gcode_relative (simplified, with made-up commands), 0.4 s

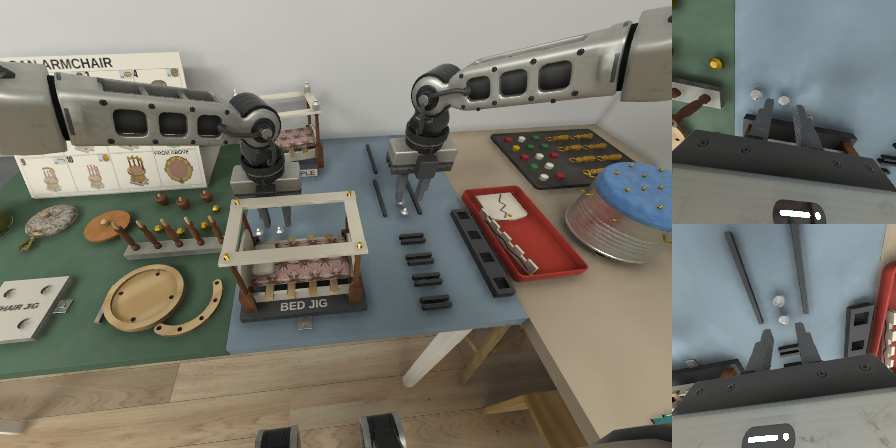R 512 -206 65, 0 0 -100, -1 -100 0, 32. L 488 67 46, 0 0 -100, -1 -100 0, 29. Base. Head -6 49. Camera 118 -9 444, 66 -7 -75, -11 -99 0

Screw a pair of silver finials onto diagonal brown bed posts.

T1 G91 G1 X0.2 Y-0.3 Z-14.9
